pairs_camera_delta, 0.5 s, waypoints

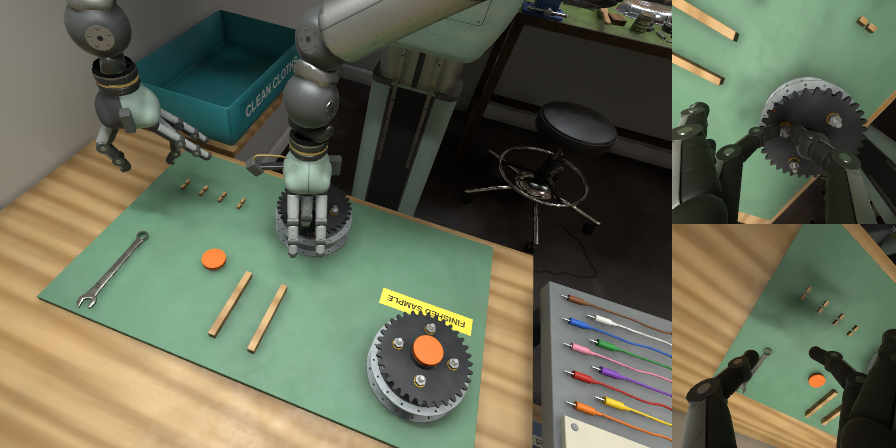R -340 -116 688, -10 64 76, 93 -21 29, 58, tips 0 -39 145, 23 103 129, 0 37 146, -23 101 131. L -57 -20 699, -10 65 76, -8 -76 64, 10, tips 0 16 144, 23 -87 141, 0 -12 146, -23 -88 140. Base. Camera 626, 10 -64 -76

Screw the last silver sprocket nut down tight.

R: position x=+0 y=+0 z=+0 grip=+1 thumb thumb_x=+0 thumb_y=+0 thumb_z=+0 index index_x=+0 index_y=+0 index_z=+0 middle middle_x=+0 middle_y=+0 middle_z=+0 ring ring_x=+0 ring_y=+2 ring_z=-2 | L: position x=+2 y=+4 z=+5 rotation rx=+5.1 ry=-31.2 rz=-36.5 grip=+6 thumb thumb_x=+0 thumb_y=+4 thumb_z=+0 index index_x=+0 index_y=-2 index_z=-1 middle middle_x=+0 middle_y=-3 middle_z=+0 ring ring_x=+0 ring_y=-2 ring_z=-1 | base forward=+0 left=+0 turn_left=+0.0
